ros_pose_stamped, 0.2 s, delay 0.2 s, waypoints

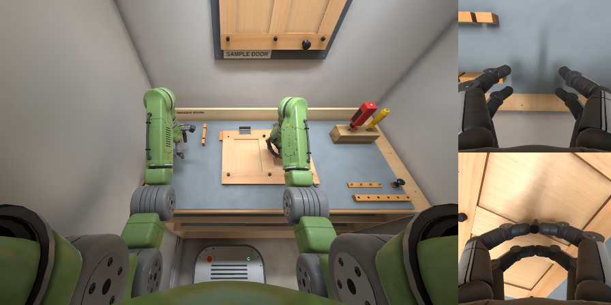R 539 -215 63, -1 -1 -100, -88 -48 1, 8, tips 18 -12 130, 18 12 130, -18 6 130, -18 -5 130. L 535 216 102, 0 0 -100, -100 0 0, 69, tips 19 42 147, 18 -43 146, -18 -43 147, -18 42 146. Base. Head 0 56. Camera 105 0 707, 56 0 -83, 0 -100 0
right_pose: {position: {x: 0.5393, y: -0.2151, z: 0.0627}, orientation: {x: 0.859, y: -0.512, z: -0.001, w: 0.004}}
right_gripper: {position: 0.0081}
right_thumb: {thumb_x: 0.0184, thumb_y: -0.0118, thumb_z: 0.1304}
right_index: {index_x: 0.0184, index_y: 0.0123, index_z: 0.1301}
right_middle: {middle_x: -0.0184, middle_y: 0.0062, middle_z: 0.1300}
right_ring: {ring_x: -0.0184, ring_y: -0.0052, ring_z: 0.1301}
left_pose: {position: {x: 0.5353, y: 0.2158, z: 0.1019}, orientation: {x: -0.706, y: 0.709, z: 0.000, w: 0.000}}
left_gripper: {position: 0.0691}
left_thumb: {thumb_x: 0.0185, thumb_y: 0.0424, thumb_z: 0.1465}
left_index: {index_x: 0.0184, index_y: -0.0426, index_z: 0.1465}
left_middle: {middle_x: -0.0184, middle_y: -0.0428, middle_z: 0.1465}
left_ring: {ring_x: -0.0184, ring_y: 0.0418, ring_z: 0.1461}
base: {forward: 0.0000, left: 0.0000, turn_left: 0.000}
head: {pan: -0.002, tilt: 0.978}

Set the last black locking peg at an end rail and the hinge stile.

right_pose: {position: {x: 0.5607, y: -0.1686, z: 0.0626}, orientation: {x: 0.850, y: -0.527, z: -0.004, w: 0.001}}
right_gripper: {position: 0.0000}
right_thumb: {thumb_x: 0.0184, thumb_y: -0.0022, thumb_z: 0.1253}
right_index: {index_x: 0.0184, index_y: -0.0020, index_z: 0.1224}
right_middle: {middle_x: -0.0184, middle_y: -0.0069, middle_z: 0.1216}
right_ring: {ring_x: -0.0184, ring_y: 0.0082, ring_z: 0.1217}
left_pose: {position: {x: 0.5353, y: 0.2153, z: 0.1021}, orientation: {x: -0.706, y: 0.709, z: 0.000, w: 0.000}}
left_gripper: {position: 0.0680}
left_thumb: {thumb_x: 0.0185, thumb_y: 0.0420, thumb_z: 0.1464}
left_index: {index_x: 0.0184, index_y: -0.0424, index_z: 0.1465}
left_middle: {middle_x: -0.0184, middle_y: -0.0430, middle_z: 0.1465}
left_ring: {ring_x: -0.0184, ring_y: 0.0421, ring_z: 0.1461}
base: {forward: 0.0001, left: 0.0002, turn_left: 0.000}
